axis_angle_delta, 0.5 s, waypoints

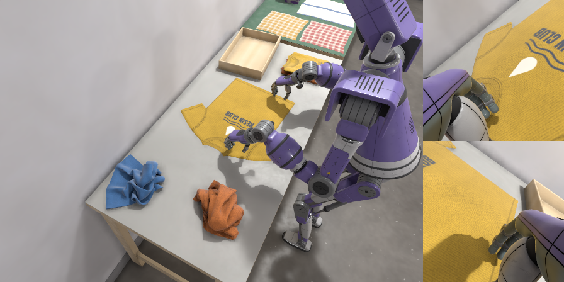R 407 -184 39, 0 0 -100, 100 -2 0, 43, tips 15 18 124, 21 76 125, 4 76 125, -12 77 122. L 418 226 39, 0 0 -100, -100 3 0, 44, tips 15 -17 124, 21 -76 125, 4 -76 125, -12 -77 122. Base. Camera 68 967 1091, 35 -52 -78, -83 -55 0

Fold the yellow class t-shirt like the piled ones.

right position: 0.0 0.1 -2.3; gripper: 4.3; thumb: 0.0 0.0 0.0; index: 0.0 0.0 0.0; middle: 0.0 0.0 0.0; ring: 0.0 0.0 0.0
left position: 0.0 0.0 -2.3; rotation: 0.31 -0.95 0.08 0.1; gripper: 4.4; thumb: 0.0 0.0 0.0; index: 0.0 0.0 0.0; middle: 0.0 0.0 0.0; ring: 0.0 0.0 0.0
base: 0.0 0.0 0.0
